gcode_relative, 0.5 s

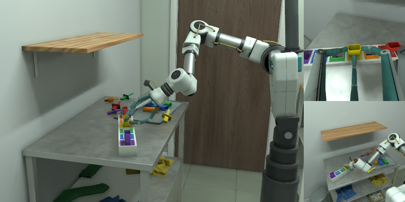R 690 137 73, 75 17 -64, -11 -92 -38, 32, tips 0 -28 199, 25 14 199, -9 5 195. Base. Camera 292 1532 567, 20 -94 -27, -98 -21 1

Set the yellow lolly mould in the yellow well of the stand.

G91 G1 X0.6 Y0.2 Z1.6 A0.0 B0.0 C0.0 S38.0
M100 (thumb) 1.0 -15.8 3.3
M100 (index) 15.0 18.3 5.4
M100 (middle) -3.2 1.3 0.0
